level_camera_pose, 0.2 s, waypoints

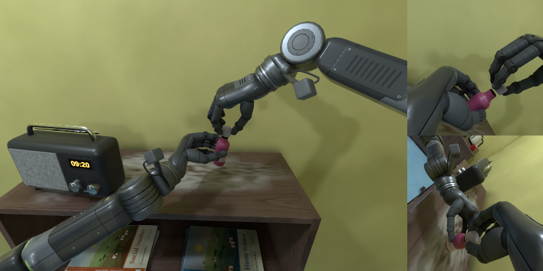R 55 188 434, -10 95 31, -99 -11 3, 16, tips 15 30 124, 21 62 125, 4 60 125, -12 56 122, -28 58 109. L 41 243 451, 96 8 27, 22 36 -91, 27, tips 15 -24 124, 20 -66 126, 4 -66 125, -12 -65 122, -28 -62 109. Camera 365, 0 43 91, 100 0 0
R514547358490595531401489503016t500500500i500500500m500500500r500500500l500500500 L510561363596508527522536409027t500500500i500500500m500500500r500500500l500500500

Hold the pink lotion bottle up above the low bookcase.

R514548359489594533401487503001t500512496i499492498m500494497 L510561363596508527522536409012t500465487i500521493m500508497r500506498
